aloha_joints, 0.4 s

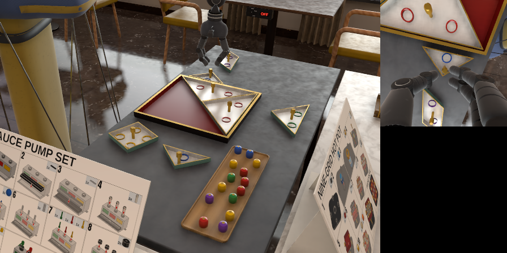R joints 85 13 -110 104 -71 -10 14, 621 69 87, -1 0 -100, -97 24 1, 23, tips 0 -24 177, 15 22 178, -15 22 178. Torso joints 829. Base. Camera 591 -1496 737, -3 85 -53, 100 5 2
[1.483, 0.234, -1.920, 1.820, -1.235, -0.170, 0.246, 0.15, 0.000, -0.024, 0.177, 0.015, 0.022, 0.178, -0.015, 0.022, 0.178, 0.829, 0.000, 0.000, 0.000]

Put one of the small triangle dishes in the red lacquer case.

[1.473, 0.227, -1.927, 1.809, -1.223, -0.179, 0.244, 0.15, 0.000, -0.024, 0.177, 0.015, 0.022, 0.178, -0.015, 0.023, 0.178, 0.829, 0.000, 0.000, 0.000]
